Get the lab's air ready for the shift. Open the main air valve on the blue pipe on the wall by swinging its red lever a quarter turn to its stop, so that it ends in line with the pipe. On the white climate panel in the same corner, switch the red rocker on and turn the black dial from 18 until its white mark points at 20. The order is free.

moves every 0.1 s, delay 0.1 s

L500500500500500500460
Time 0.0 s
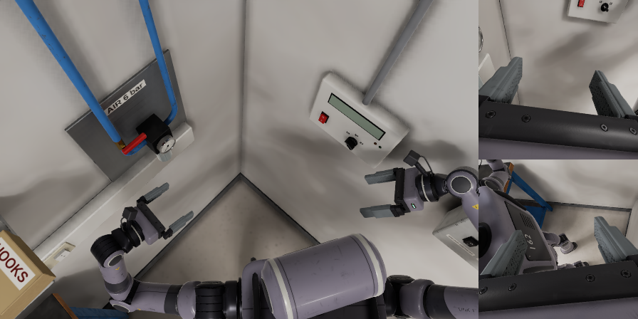C567 R583722321425566506531527591094e654699254 L465739323571525565567503426094e421794266

L504501503500500498460
L509503507501499496460
L519506515502499492460
L529509524502498488460
L537511530501498485460
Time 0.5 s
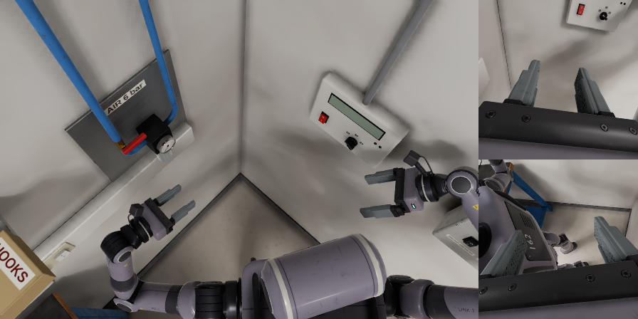C567 R583722321425566506531527591094e654699254 L471741328573517567568498427036e423798266

L541511532500499483479
L543508531498500484500
L545506530496500485500
L547504528493501486500e495486522
L547501525490502489500e494480534
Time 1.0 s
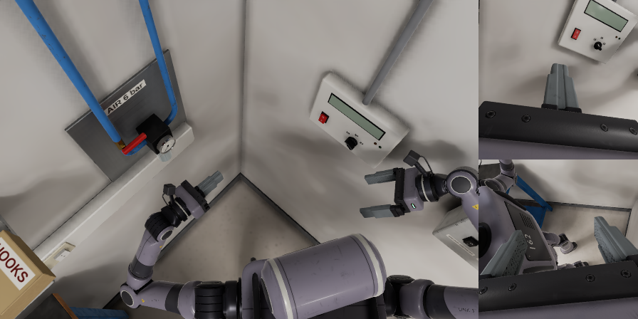C567 R583722321425566506531527591094e654699254 L494745345574499567565476428000e426802270

L546498524487502491500e501479547
L544497522485501493500e514486556
L545497521483499494500
L547497521482497495500
L549497522482496496500
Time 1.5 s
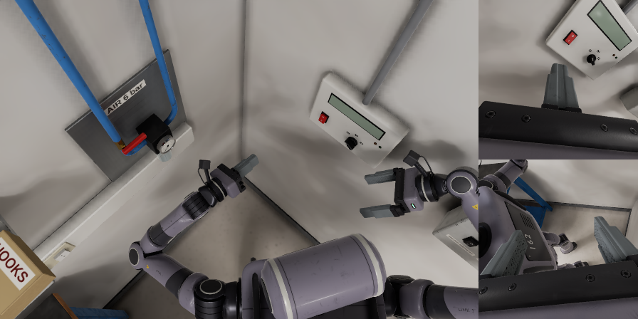C567 R583722321425566506531527591094e654699254 L519744357575505566558448437000e431794296

L551498522483495495500
L550499522484493495500
L547500521486492495500
L540501518489493496500
L528502513492495497500
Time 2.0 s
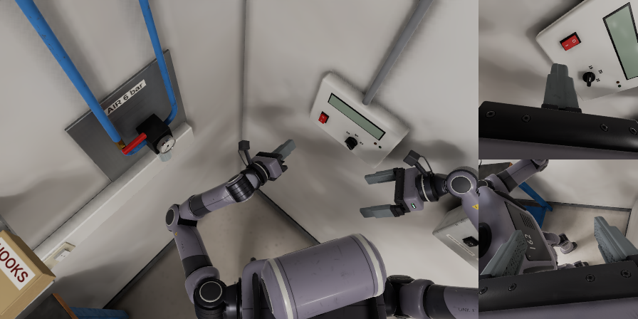C567 R583722321425566506531527591094e654699254 L548744369569519570558427463000e463788325

L516501508495496498500
L507500504
hold
hold
L506502506
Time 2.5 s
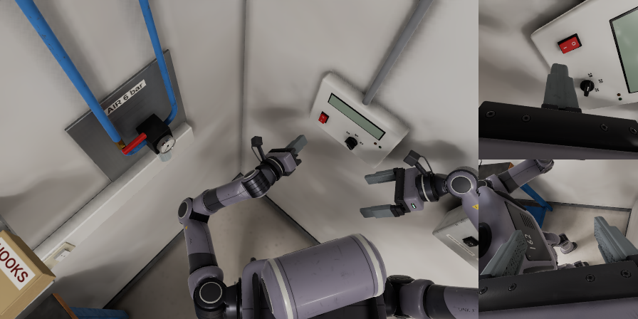C567 R583722321425566506531527591094e654699254 L552744372567521571558425469000e468787327

L513504512
L521507519
L526509524
L525507522
L520506518
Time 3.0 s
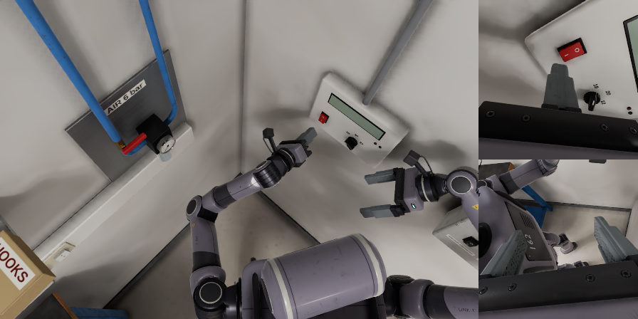C567 R583722321425566506531527591094e654699254 L562747381567521571558424469000e475787328

L514503514
L509502510
L506500507
L504500504
L503499503
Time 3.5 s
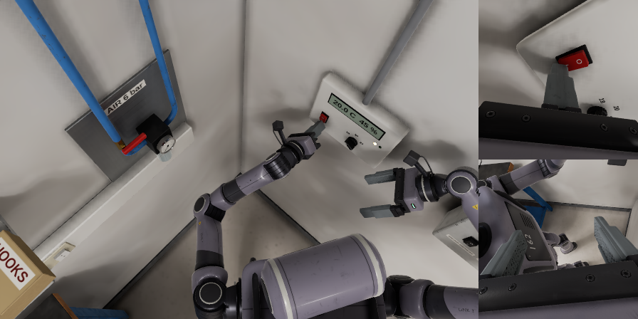C567 R583722321425566506531527591094e654699254 L568749386567521571558424469000e481786329

hold
hold
L501499496500501499500
L500498487500502498530
L503496473499504496500
L506495463499504494500e499509496
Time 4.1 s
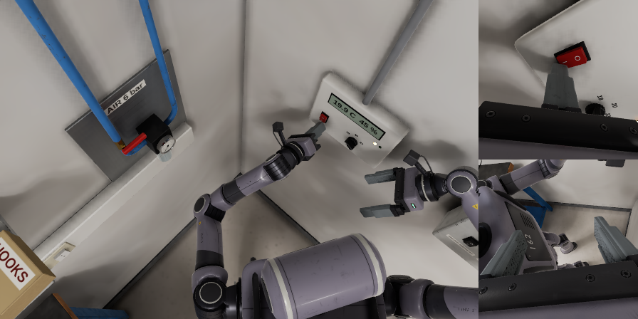C567 R583722321425566506531527591094e654699254 L568748383568520570555423468000e480788329

L515494460498505492500
L523493462498506492500
L528494472498506493500
L528495484498505494500
L523498498499503495500
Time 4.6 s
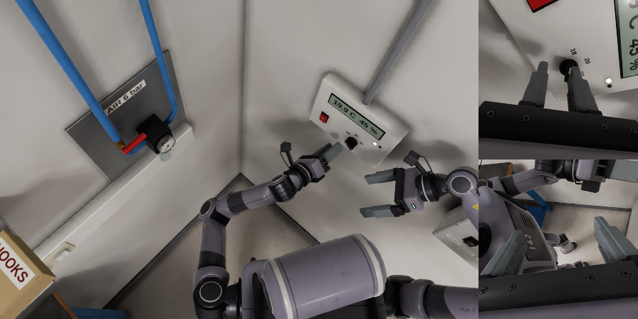C567 R583722321425566506531527591094e654699254 L579745364577512562541415466030e489791327

L517499507500502497500
L511500509
L507500507500501500470
L504500504
L502499502
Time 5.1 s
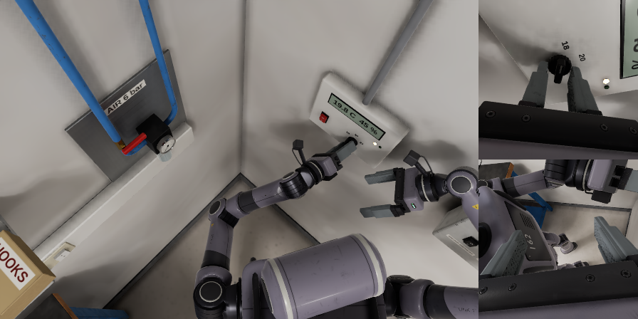C567 R583722321425566506531527591094e654699254 L586744367579510560537414465030e493791327

hold
hold
hold
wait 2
L500500500505499505500
L500500500510499510500
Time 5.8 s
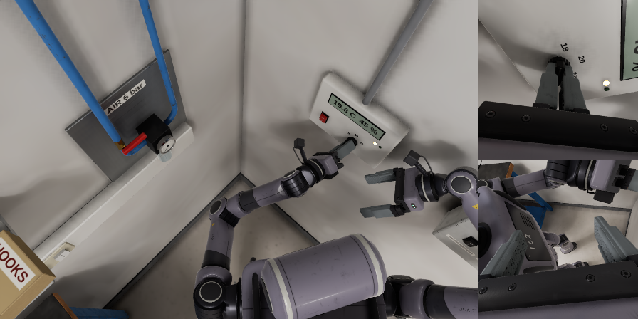C567 R583722321425566506531527591094e654699254 L586744368579510560538414465010e492790328

L500499500513500513500
L500499500513500514500
L500499500513499514500
L500499500513499514500e492481507
L500499500513500514500
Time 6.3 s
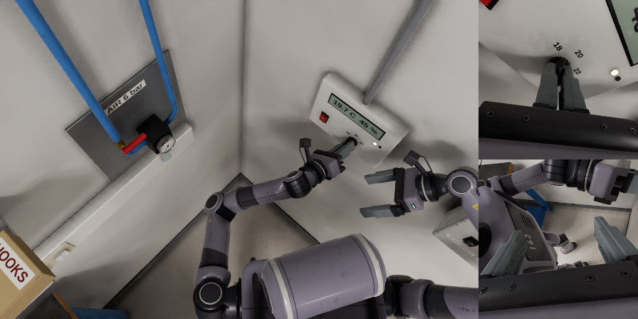C567 R583722321425566506531527591094e654699254 L586744368577515563555434448010e489783330

L500499500513500514500
L500499500513500514500
L500498499513500514500
L500498499513500514500
L500498499513500514500
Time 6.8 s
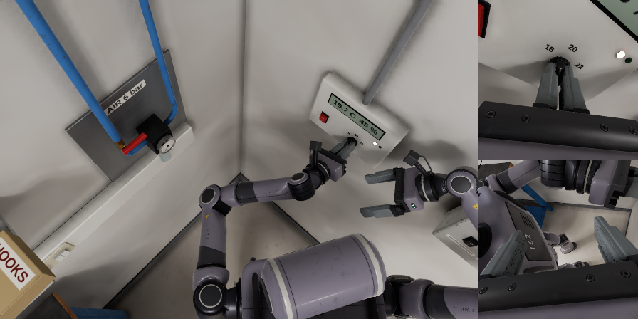C567 R583722321425566506531527591094e654699254 L586745368572518567569469435010e486773333

L500498499513500514500
L500498499512500513500
L500498499509500509500
L500498499505500505524
L500498498
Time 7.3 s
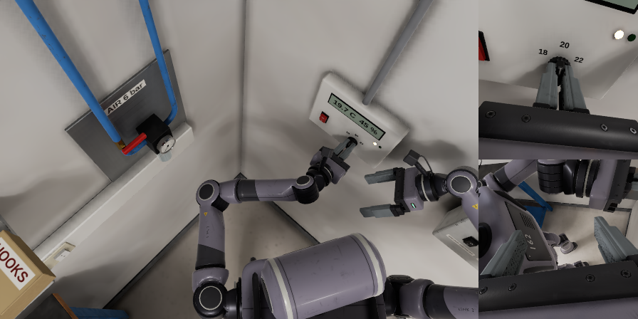C567 R583722321425566506531527591094e654699254 L586745368568519571573499431010e485766334

L500498498501499501500
hold
hold
hold
hold
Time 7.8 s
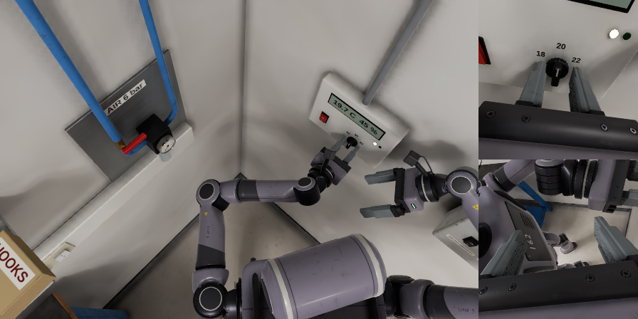C567 R583722321425566506531527591094e654699254 L586744367567519572573501432034e485766334

hold
hold
L495499495
L489498490
L480497487500498502500
L472499488501496505500
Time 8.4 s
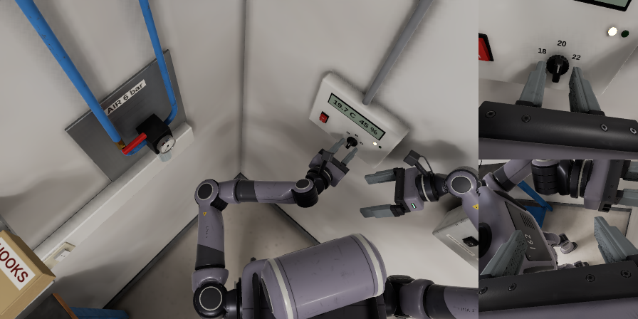C567 R583722321425566506531527591094e654699254 L584744365567519572573501432034e483766334

L465503497503494509500
L459507508504492513524e470489497
L455510518505492515500e465487494
L453511523506493516500e462491491
L452509523507494517500e464494490
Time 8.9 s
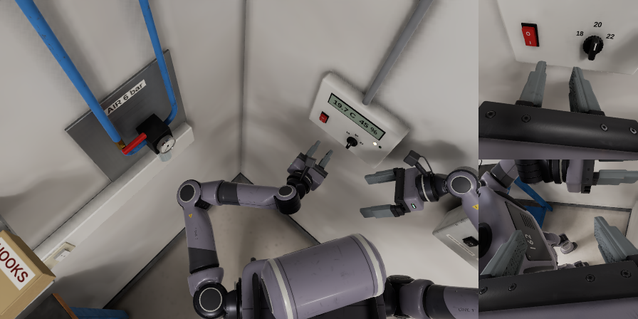C567 R583722321425566506531527591094e655698254 L561747367552526581579522443035e465761331

L452507519506493517500e467494489
L452502514506492516500e472492488
L452497509506491516500e474488487
L452497504505490516500e475486486
L453494500504489516500
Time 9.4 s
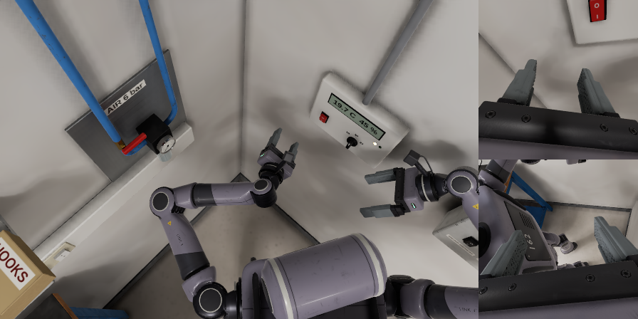C567 R583722321425566506531527591094e655698254 L537749375533529590575549456058e451757326

L454492496503489515500
L455490494503488515500
L455489492502488515500
L456488490502488515500
L456487488502487515500
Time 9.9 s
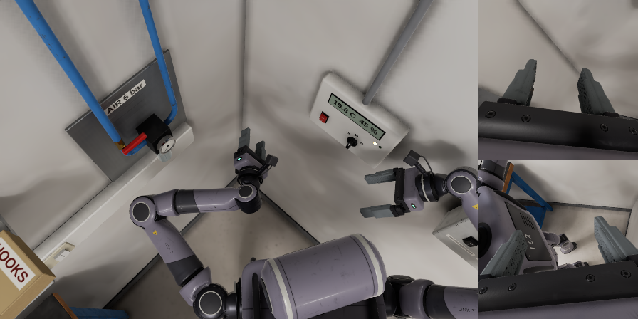C567 R583722321425566506531527591094e654699254 L512744373505529596564572475058e440750318

L457486486501487515500e485482483
L457485484501487515500e485476478
L457485483501487514500e484473473
L458484482501487514500e484475471
L459483481500487514500e487476470
